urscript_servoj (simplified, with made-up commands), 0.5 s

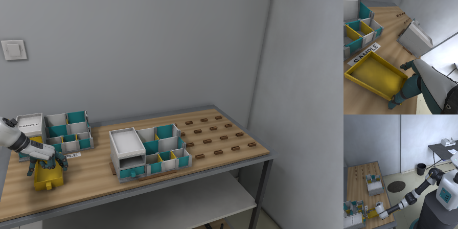R joints 36 4 46 -33 -88 100, 527 -380 71, 0 0 -100, -17 -99 0, 96, tips 16 -12 123, 24 102 125, 6 107 125, -10 40 66, -21 39 59. Torso joints 438. Base. Camera -352 -336 692, 75 -50 -44, -54 -84 3
servoj([0.6360, 0.0727, 0.7971, -0.5828, -1.5308, 1.7494])
rq_move(0)
set_thumb([0.016, -0.012, 0.123])
set_index([0.024, 0.102, 0.125])
set_middle([0.006, 0.107, 0.125])
set_ring([-0.010, 0.040, 0.066])
set_little([-0.021, 0.039, 0.059])
set_torso([0.438])
set_base([0.000, 0.000, 0.0000])

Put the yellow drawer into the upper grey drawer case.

servoj([0.6610, 0.0675, 0.6920, -0.5960, -1.4750, 1.8012])
rq_move(19)
set_thumb([0.015, -0.004, 0.125])
set_index([0.024, 0.100, 0.125])
set_middle([0.006, 0.102, 0.125])
set_base([0.000, 0.000, 0.0006])
